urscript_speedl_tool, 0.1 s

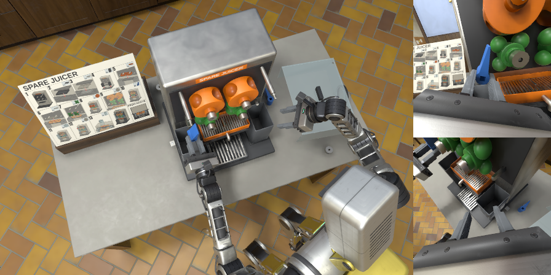R 272 1144 468, -63 76 16, 24 0 97, 50. L -54 1172 401, -32 -1 95, 88 37 30, 26. Base. Camera 1430, 0 95 33, 100 0 0

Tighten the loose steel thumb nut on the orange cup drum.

speedl(in_tool([0.000, 0.000, 0.000, 0.00, 0.00, 0.00]), a=5) # right
rq_move(139) # right
speedl(in_tool([-0.005, -0.004, 0.018, 0.00, 0.00, 0.00]), a=5) # left
rq_move(252) # left
set_base([0.000, 0.000, 0.00])
